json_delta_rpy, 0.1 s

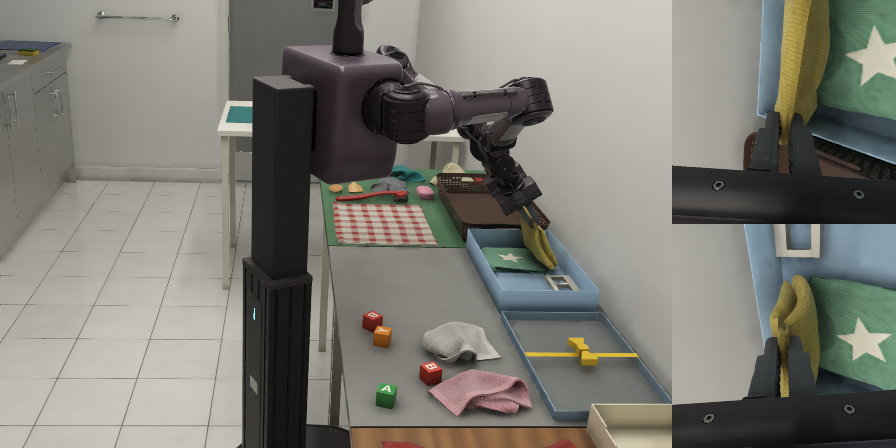R 622 -76 953, 57 -15 -81, -74 35 -58, 6. L 672 29 955, 48 -34 -81, -74 35 -58, 7. Base. Camera -833 -1545 1705, 46 81 -37, 88 -48 4

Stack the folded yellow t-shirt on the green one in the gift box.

{"right": {"position": {"x": -5.0, "y": 2.4, "z": -2.2}, "rotation": {"roll": -0.1, "pitch": -0.2, "yaw": 0.0}, "grip": 0.04}, "left": {"position": {"x": -5.1, "y": 2.6, "z": -2.6}, "rotation": {"roll": -0.1, "pitch": -0.2, "yaw": 0.0}}}
